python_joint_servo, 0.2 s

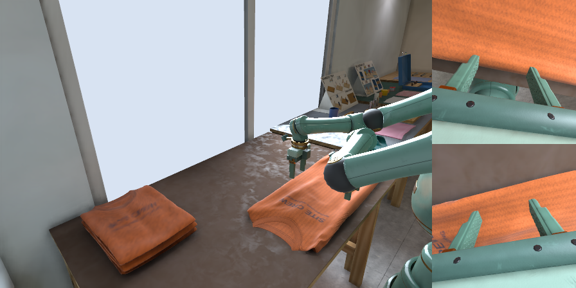R joints 61 8 -59 60 85 -112 -92, 552 -87 57, 0 -1 -100, -17 -99 1, 75. L joints 63 6 -90 100 94 -112 121, 325 -45 58, 0 0 -100, -16 -99 0, 75. Torso joints 362. Base. Camera 211 922 632, 56 -73 -39, -80 -60 -5
right.servo_j([1.070, 0.143, -1.032, 1.053, 1.480, -1.959, -1.604])
right.gripper.move(0.075)
left.servo_j([1.103, 0.100, -1.579, 1.747, 1.644, -1.962, 2.116])
left.gripper.move(0.075)
torso.move(0.362)
base.move(0.000, 0.000, 0.000)

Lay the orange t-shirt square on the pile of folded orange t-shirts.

right.servo_j([1.041, 0.137, -1.042, 1.033, 1.434, -1.903, -1.637])
left.servo_j([1.062, 0.098, -1.586, 1.703, 1.580, -1.924, 2.064])
